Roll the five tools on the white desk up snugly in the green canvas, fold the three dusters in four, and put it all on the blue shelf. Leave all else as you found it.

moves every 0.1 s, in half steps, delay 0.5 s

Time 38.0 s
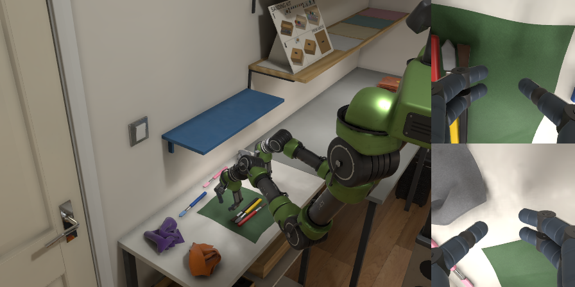C529 R549756638487599511557517420034t500474645i512525646m488525646e632712561 L511757585488599508419485556034t500526645i512475647m488475647e569709492

hold
hold
L501498499
Re499506501 Le500506503
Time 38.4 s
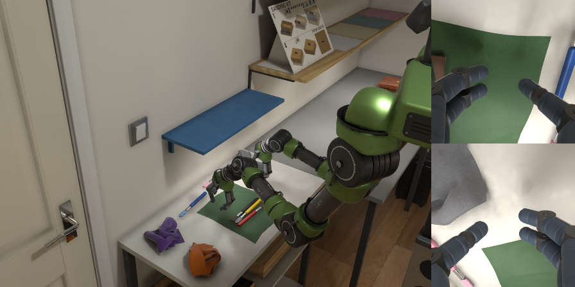C529 R549756638487599511557517420034t500474645i512525646m488525646e632712561 L505757586486599509418483555034t500526645i512475647m488475647e567708493

Re497514503 Le499514504
R501496499e496522504 L501496499e499522504
Re496530504 Le497530506
Re494536506 Le497536506
Re493544507 Le496544507
Re490548507 Le496548507
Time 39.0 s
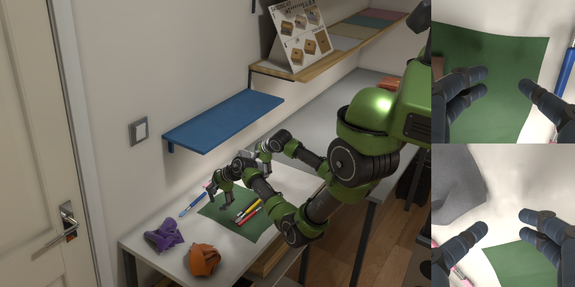C529 R549756638487599511557517420034t500474645i512525646m488525646e632713561 L505757586485598510418482555034t500526645i512475647m488475647e567709493

Re489550508 Le496550510
Re487550510 Le494550511
Re487550510 Le494550511
Re487548510 L501498499e494548511
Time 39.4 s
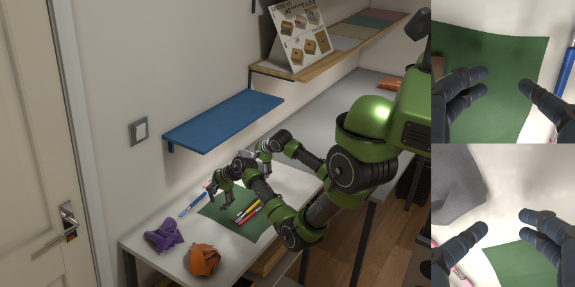C529 R549755638487598511557517420034t500474645i512525646m488525646e632718562 L505757586485598510418482555034t500526645i512475647m488475647e567714494

R500498497e487544510 Le494544511
Re487540510 L501500499e494538511
Re489532508 Le494532511
Re491526508 Le494524508
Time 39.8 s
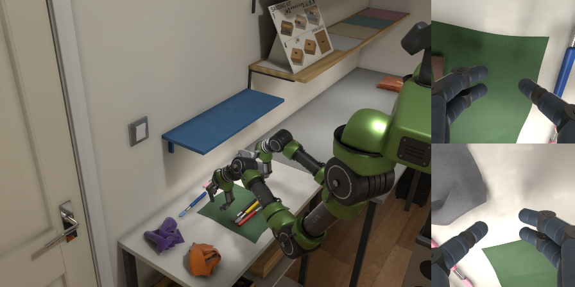C529 R549755638487598511557517420034t500474645i512525646m488525646e630726563 L505757586485598510418482555034t500526645i512475647m488475647e566722495

L500500497
hold
R501500499
hold
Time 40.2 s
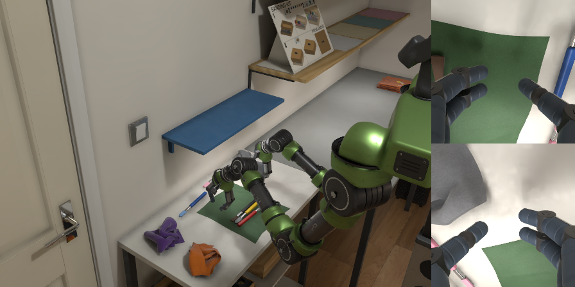C529 R549756637487598511557517420034t500474645i512525646m488525646e629733564 L505757586485598510418482555034t500526645i512475647m488475647e565729496

hold
R482500498506498503500 L489500505
R462500498511496506500t500504499i500498500m500497500 L474502514499500499500
R442500498517492509500t500503500 L460502522496500496500
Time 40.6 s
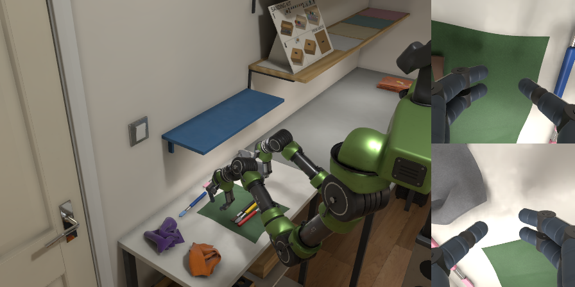C529 R549755638487598511557517420034t500474645i512525646m488525646e628734565 L505757586485598510418482555034t500526645i512475647m488475647e565730497

R431500497521488510500t500502500i500499500m500499500 L450504526496498493500
R421500499524488513500t500505499i500496499m500496499 L444502529496498493500
R415498501525486515500t500504500i500496500m500496500 L444504529496498493500
R414500509524488516500 L449504527496498493500
R413500517524488516500t500503501i500497501m500497501 L453506526496498493500
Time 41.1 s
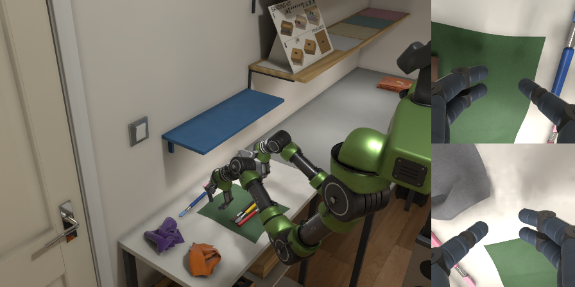C529 R544756638484598515558521422030t500476645i512524646m488524646e627734564 L502757588486599509418484555034t500526645i512475647m488475647e563729499

R415500524521490516500t500503501i500497501m500496501 L457506522496498493500
R417502530518490516500t500504500i500496500m500496500 L461508521496498493500
R419502534517492517500i500495500m500495500 L464510518496498493500
R422504534517492517500t500504500i500495500m500495500 L467512518496498493500
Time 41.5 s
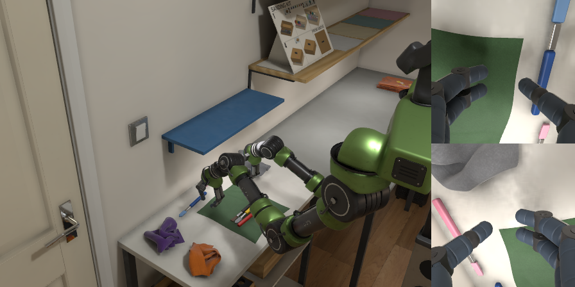C529 R531756638477594526562535429023t500480645i512521646m488520646e624733564 L494758592490599506417489555034t500526645i512475647m488475647e557723506

R427506534517492517500i500495500 L471516517496498493500
R433508531515492516500t500503499i500498499m500498499 L474520514496500493500
R446514527t500507497i500495498m500494498 L480524511497500494500
R457516522t500501500i500499500m500499500 L484528507497500494500
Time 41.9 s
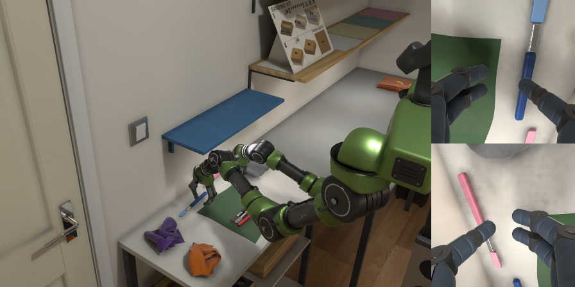C529 R518756643468588534562547437015t500484645i512517647m488516647e618730566 L487760596494600503416493554034t500526645i512475647m488475647e551716511

R474512514503498503500t500499501 L491522503
Rm500502501 L496512501
hold
hold
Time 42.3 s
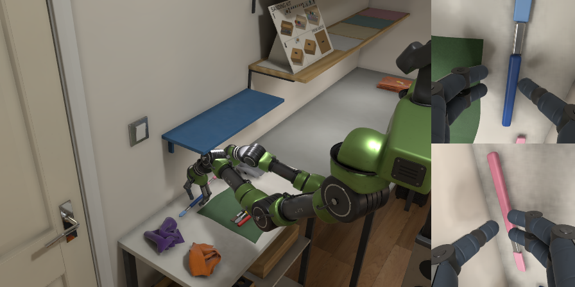C529 R507758649459583539560556443007t500488644i512513646m488512646e613726569 L483763599498600501416498554034t500526645i512475647m488475647e546709516

hold
hold
R500504500
R500510500
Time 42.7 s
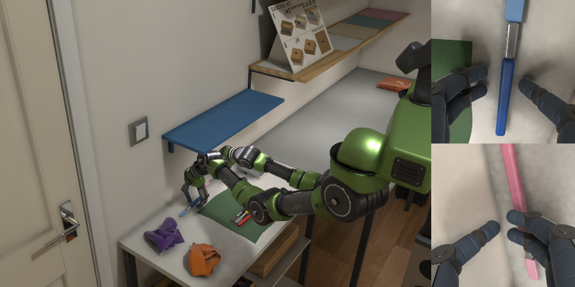C529 R503759650458582539560558444007t500487645i512512646m488512647e610724571 L482766599500600500416500554034t500526645i512475647m488475647e545707517

R500514500
R500514500
R500510500
hold
hold
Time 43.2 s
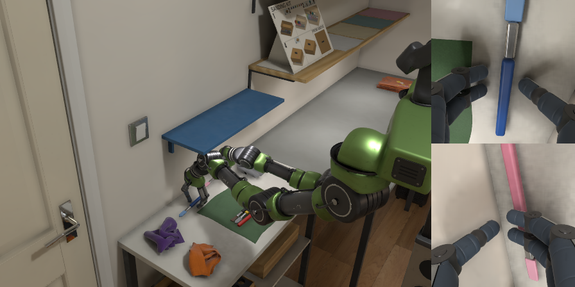C529 R503760651458582539560558444008t500487645i512512646m488512647e610724571 L482766599500600500416500554034t500526645i512475646m488475647e545707517

Lt500497500i500504500m500504500
Ri500501501 Lt500496500i500505500m500505500
Rm500502501
Lt500496500i500505500m500505500
